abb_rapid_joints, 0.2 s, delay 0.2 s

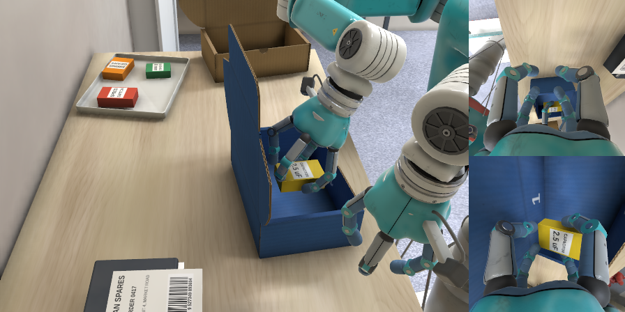R joints 98 24 -69 97 68 -97 -42, 485 12 102, 45 -4 -89, -60 73 -33, 51, tips 0 -27 121, 37 0 123, 0 37 123, -24 0 120. L joints 106 75 -84 111 -67 76 97, 453 228 151, 8 -19 -98, 77 64 -6, 38, tips 0 26 123, 25 0 123, 0 -26 123, -26 0 123. Torso joints 310. Base. Camera 698 552 573, -18 -77 -61, -97 23 0
T_ROB_R: MoveAbsJ [97.9,23.8,-68.8,96.6,67.7,-96.9,-42.2], vmax, fine, tool0;
T_ROB_R: g_MoveTo 50.8;
T_ROB_R: Set_thumb [0.0,-27.2,120.9];
T_ROB_R: Set_index [37.1,0.0,122.8];
T_ROB_R: Set_middle [0.0,37.0,122.9];
T_ROB_R: Set_ring [-24.2,0.0,120.2];
T_ROB_L: MoveAbsJ [106.1,74.9,-83.5,110.8,-67.4,76.4,96.7], vmax, fine, tool0;
T_ROB_L: g_MoveTo 38.1;
T_ROB_L: Set_thumb [0.0,25.8,123.0];
T_ROB_L: Set_index [25.2,0.0,122.9];
T_ROB_L: Set_middle [0.0,-25.7,123.2];
T_ROB_L: Set_ring [-25.5,0.0,123.0];
Set_torso [309.9];
Set_base [0.0,0.0,0.0];

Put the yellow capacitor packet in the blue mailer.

T_ROB_R: MoveAbsJ [92.6,21.6,-73.6,95.9,61.5,-92.4,-40.6], vmax, fine, tool0;
T_ROB_R: g_MoveTo 36.0;
T_ROB_R: Set_thumb [0.0,-27.0,120.8];
T_ROB_R: Set_index [23.7,0.0,119.6];
T_ROB_R: Set_middle [0.0,23.5,119.6];
T_ROB_R: Set_ring [-23.7,0.0,120.1];
T_ROB_L: g_MoveTo 38.2;
T_ROB_L: Set_thumb [0.0,26.0,123.0];
T_ROB_L: Set_index [25.6,0.0,123.0];
T_ROB_L: Set_middle [0.0,-26.1,123.3];
T_ROB_L: Set_ring [-25.9,0.0,123.1];
